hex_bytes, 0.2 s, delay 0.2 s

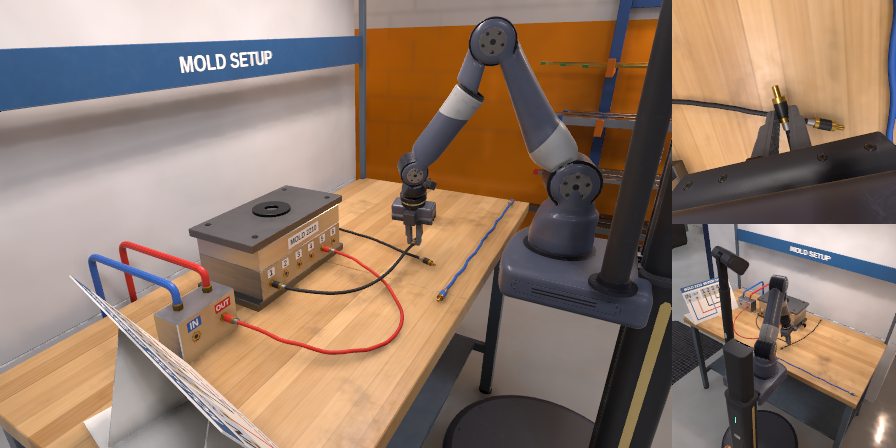R 206 538 1148, 9 98 19, 90 0 -43, 15. Base. Camera 588, -1 39 92, 100 3 0

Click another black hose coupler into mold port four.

74E7267548E178767AFFF800800800
